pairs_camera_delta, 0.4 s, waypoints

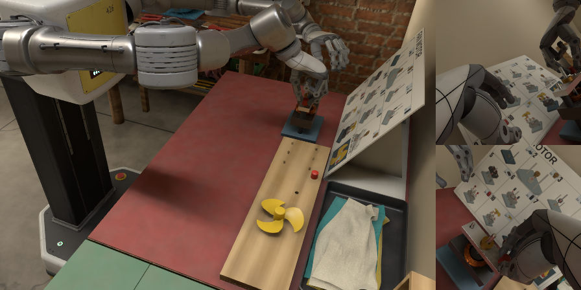R 233 -124 1030, -1 78 63, 100 4 -4, 8, tips 17 39 134, 26 63 135, 6 63 135, -11 47 60. L 339 -227 1171, 18 98 -12, -34 17 93, 39, tips 14 -23 134, 25 -79 136, 7 -79 135, -11 -80 132. Base. Camera 677, 1 -78 -63

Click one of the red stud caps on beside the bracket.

R: position x=+0 y=+3 z=+2 grip=-8 thumb thumb_x=-1 thumb_y=+16 thumb_z=-5 index index_x=-2 index_y=-9 index_z=-3 middle middle_x=+0 middle_y=-6 middle_z=-3 ring ring_x=+0 ring_y=+0 ring_z=+0 | L: position x=+0 y=+0 z=+0 thumb thumb_x=+0 thumb_y=+0 thumb_z=+0 middle middle_x=+0 middle_y=+0 middle_z=+0 | base forward=+0 left=+0 turn_left=+0.0
